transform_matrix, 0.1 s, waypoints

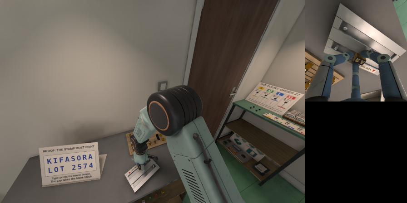R 398 117 37, -2 0 -100, -36 93 1, 26, tips 0 -16 146, 19 10 146, -22 11 146. Base. Camera 54 178 726, 80 -31 -52, -36 -93 0
matrix: -0.933 -0.360 -0.016 0.398 -0.360 0.933 0.005 0.117 0.013 0.010 -1.000 0.037; gripper: 0.026; thumb: 0.000 -0.016 0.146; index: 0.019 0.010 0.146; middle: -0.022 0.011 0.146
base: 0.000 0.000 0.000

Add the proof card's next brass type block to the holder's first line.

matrix: -0.933 -0.361 -0.016 0.399 -0.361 0.933 0.005 0.117 0.013 0.010 -1.000 0.037; gripper: 0.030; thumb: 0.000 -0.021 0.146; index: 0.019 0.011 0.147; middle: -0.021 0.012 0.147
